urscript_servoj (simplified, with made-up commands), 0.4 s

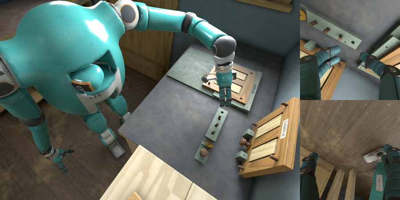R joints -9 7 41 30 -105 30 -72, -34 -403 358, 23 4 -97, -78 61 -16, 126, tips 0 -75 146, 12 74 147, -12 74 147. L joints 43 69 -21 108 65 -81 -20, 529 345 942, 44 -7 -89, -47 83 -29, 39, tips 0 28 146, 12 -26 147, -12 -29 147. Torso joints 470. Base. Camera 540 -124 1461, -39 39 -83, 72 70 -1
right: servoj([-0.1584, 0.1155, 0.7211, 0.5152, -1.8412, 0.5301, -1.2589])
right: rq_move(0)
right: set_thumb([0.000, -0.075, 0.146])
right: set_index([0.012, 0.074, 0.147])
right: set_middle([-0.012, 0.074, 0.147])
left: servoj([0.7541, 1.2108, -0.3654, 1.8882, 1.1316, -1.4104, -0.3529])
left: rq_move(176)
left: set_thumb([0.000, 0.028, 0.146])
left: set_index([0.012, -0.026, 0.147])
left: set_middle([-0.012, -0.029, 0.147])
set_torso([0.470])
set_base([0.000, 0.000, 0.0000])

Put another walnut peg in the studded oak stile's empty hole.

right: servoj([-0.1584, 0.1154, 0.7216, 0.5151, -1.8405, 0.5298, -1.2603])
left: rq_move(3)
left: set_thumb([0.000, 0.075, 0.145])
left: set_index([0.012, -0.074, 0.147])
left: set_middle([-0.012, -0.073, 0.147])
